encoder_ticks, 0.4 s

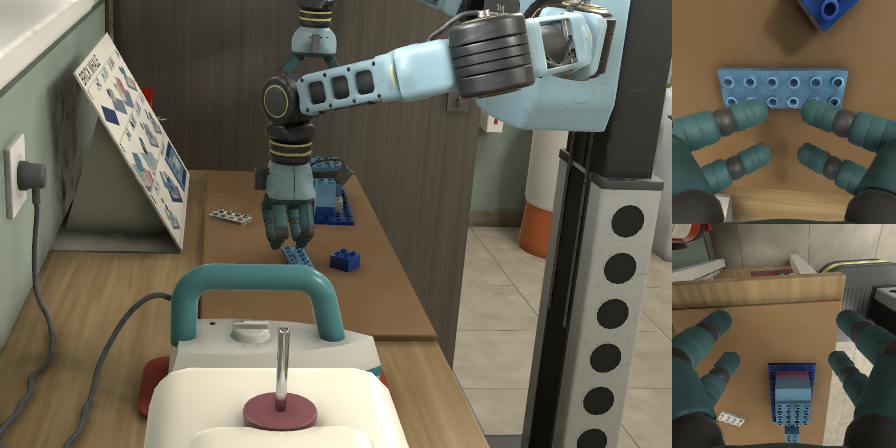R joints 109 70 -105 124 -83 89 56, 392 -260 157, 0 0 -100, -100 5 0, 77, tips 19 -46 131, 19 47 131, -19 46 131, -19 -45 131. L joints 94 54 -112 102 -91 71 144, 471 251 31, 0 0 -100, -11 99 0, 19, tips 19 18 109, 19 -18 109, -19 -17 109, -19 18 109. Torso joints 658. Base. Camera 583 1559 506, -13 -94 -31, -99 12 6
3290,2850,859,3462,1104,3066,2681,77,19,-46,131,19,47,131,-19,46,131,-19,-45,131,3120,2666,776,3206,1008,2861,3681,19,19,18,109,19,-18,109,-19,-17,109,-19,18,109,658,0,0,2048

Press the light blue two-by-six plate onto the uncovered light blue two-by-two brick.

3290,2850,859,3462,1104,3066,2681,76,19,-47,131,19,47,131,-19,46,131,-19,-45,131,3093,2656,768,3191,990,2832,3686,20,19,17,109,19,-18,109,-19,-18,109,-19,19,109,658,0,0,2048
